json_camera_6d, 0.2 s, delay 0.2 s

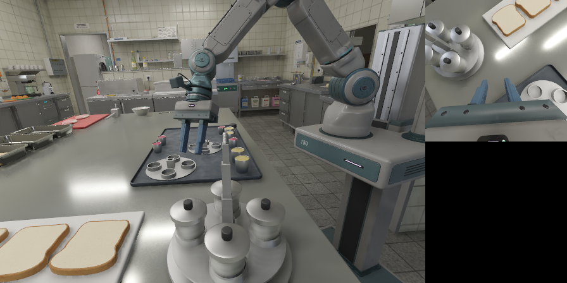R -56 18 527, -14 98 -11, -88 -7 48, 37. Camera 1170, -5 -94 -33
{"arm": {"position": [-0.056, 0.018, 0.527], "rotation": [-0.463, -0.162, -0.872, -0.876, -0.066, 0.477], "gripper": 0.037}}

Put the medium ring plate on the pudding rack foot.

{"arm": {"position": [-0.108, 0.015, 0.617], "rotation": [-0.193, -0.278, -0.941, -0.980, 0.015, 0.197], "gripper": 0.037}}
